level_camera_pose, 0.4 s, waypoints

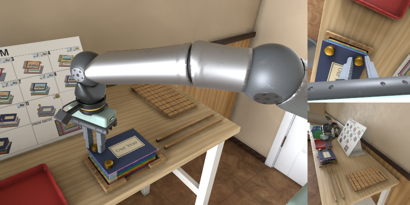R -130 466 509, 0 100 0, -90 0 43, 27. Camera 536, 3 53 84, 100 -6 0
R467616377500600500410500543027

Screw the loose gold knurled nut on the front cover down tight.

R467616377500600500409500459027
